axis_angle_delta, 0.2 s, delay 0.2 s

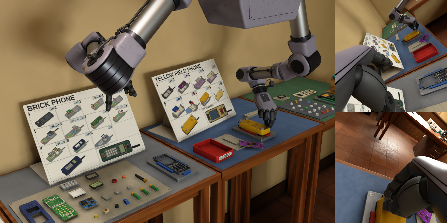R 184 -371 57, 0 1 -100, -94 34 0, 6, tips 14 35 125, 21 56 127, 5 56 125, -12 43 56, -28 40 51. L 320 281 293, 0 -17 -98, -18 97 -17, 96, tips 15 12 123, 26 -105 124, 5 -106 125, -16 -106 122, -40 -102 103. Base. Camera -834 987 767, 73 -58 -36, -63 -78 -3

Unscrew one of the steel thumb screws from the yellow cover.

right position: 0.1 0.0 0.1; rotation: -0.01 0.00 -1.00 37.7; gripper: 0.9; thumb: 0.0 -0.2 0.0; index: 0.0 0.1 0.0; middle: 0.0 0.2 0.0; ring: 0.0 0.0 0.0; little: 0.0 0.0 0.0
left position: 0.0 0.0 0.0; thumb: 0.0 0.0 0.0; middle: 0.0 0.0 0.0
